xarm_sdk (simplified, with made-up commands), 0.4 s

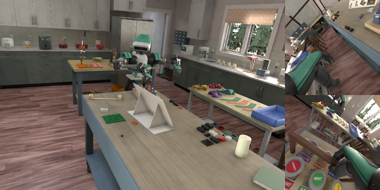R 546 -153 141, -2 0 -100, 12 99 0, 0, tips 14 37 123, 20 54 124, 4 48 121, -11 43 56, -22 42 51. L 439 276 193, -1 0 -100, -100 0 1, 61, tips 15 -9 124, 24 -84 125, 6 -85 125, -10 -40 66, -22 -39 59. Base. Camera 2388 -1125 770, -84 42 -34, 42 90 8
right.set_servo_cartesian([546.3, -152.7, 141.0, 180.0, -1.2, 173.3])
right.set_gripper_position(0)
right.move_thumb(14.1, 37.1, 122.9)
right.move_index(20.0, 54.0, 123.8)
right.move_middle(4.3, 48.2, 120.6)
right.move_ring(-10.5, 43.4, 55.7)
right.move_little(-22.2, 42.0, 50.9)
left.set_servo_cartesian([439.0, 276.4, 193.0, 179.6, 0.0, -90.0])
left.set_gripper_position(537)
left.move_thumb(14.8, -8.8, 124.0)
left.move_index(23.8, -84.3, 125.5)
left.move_middle(5.8, -84.6, 124.9)
left.move_ring(-9.8, -40.1, 65.8)
left.move_little(-21.6, -39.3, 59.4)
base.move(0.0, 0.0, 0.0)

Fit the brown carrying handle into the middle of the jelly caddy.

right.set_servo_cartesian([546.2, -153.6, 139.5, 180.1, -1.5, 173.1])
right.set_gripper_position(307)
right.move_thumb(15.1, 21.1, 123.5)
right.move_index(22.1, 70.9, 124.8)
right.move_middle(5.3, 71.1, 124.3)
right.move_ring(-10.4, 40.8, 65.1)
right.move_little(-21.0, 39.5, 56.2)
left.set_servo_cartesian([439.4, 275.9, 192.8, 179.6, 0.1, -90.0])
left.set_gripper_position(538)
left.move_thumb(14.8, -8.4, 123.9)
left.move_index(23.8, -83.9, 125.5)
left.move_middle(5.8, -84.7, 124.8)
left.move_ring(-9.8, -40.2, 65.3)
left.move_little(-21.5, -39.8, 59.1)
base.move(0.1, 0.0, 0.0)
